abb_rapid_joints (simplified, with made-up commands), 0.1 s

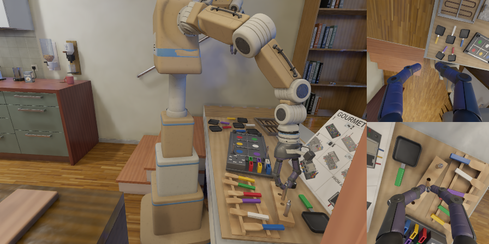R joints 63 69 -116 65 -38 -1 -91, 266 -652 104, 2 -20 -98, -100 -9 0, 7, tips 0 -12 146, 0 12 147. L joints 132 19 -131 75 -77 44 -134, 453 280 501, 0 0 -100, 0 -100 0, 28, tips 0 23 146, 0 -22 146. Torso joints 751. Base. Camera -174 -1106 515, 18 92 -35, 98 -19 3
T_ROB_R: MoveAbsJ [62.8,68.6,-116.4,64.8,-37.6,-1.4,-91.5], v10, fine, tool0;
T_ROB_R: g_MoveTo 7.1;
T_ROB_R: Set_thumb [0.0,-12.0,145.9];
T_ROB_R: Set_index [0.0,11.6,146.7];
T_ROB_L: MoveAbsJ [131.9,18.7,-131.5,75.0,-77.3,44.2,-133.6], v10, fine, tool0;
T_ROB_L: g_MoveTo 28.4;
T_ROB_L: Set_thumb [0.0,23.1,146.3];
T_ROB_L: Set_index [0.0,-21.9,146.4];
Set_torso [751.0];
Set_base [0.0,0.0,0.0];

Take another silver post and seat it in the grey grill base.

T_ROB_R: MoveAbsJ [71.6,73.0,-119.1,79.3,-42.8,-9.2,-90.6], v600, fine, tool0;
T_ROB_R: g_MoveTo 0.0;
T_ROB_R: Set_thumb [0.0,3.0,138.9];
T_ROB_R: Set_index [0.0,-9.9,135.2];
T_ROB_L: MoveAbsJ [132.0,18.7,-131.6,74.8,-77.4,44.3,-133.7], v10, fine, tool0;
T_ROB_L: g_MoveTo 28.8;
T_ROB_L: Set_thumb [0.0,23.1,146.4];
T_ROB_L: Set_index [0.0,-22.7,146.7];
